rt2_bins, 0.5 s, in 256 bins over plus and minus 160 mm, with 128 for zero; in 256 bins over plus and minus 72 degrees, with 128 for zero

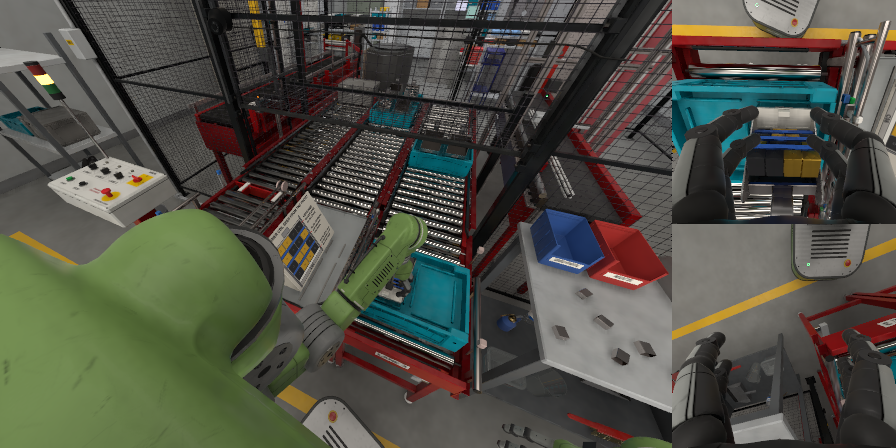R 355 -292 198, 0 0 -100, 0 100 0, 126, tips 18 -74 147, 18 74 147, -18 74 147, -18 -74 147. L 466 177 245, 0 0 -100, -33 94 0, 57, tips 19 36 146, 18 -36 146, -18 -36 147, -18 36 147. Base. Head 43 46. Camera 90 55 890, 51 48 -72, 68 -73 0

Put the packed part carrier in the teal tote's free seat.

0 128 128 128 128 128 128 0 128 128 128 128 128 128 128 128 128 128 128 128 142 133 146 128 128 128 138 128 128 128 128 128 128 128 128 128 128 128 128 128 128 128 128 128
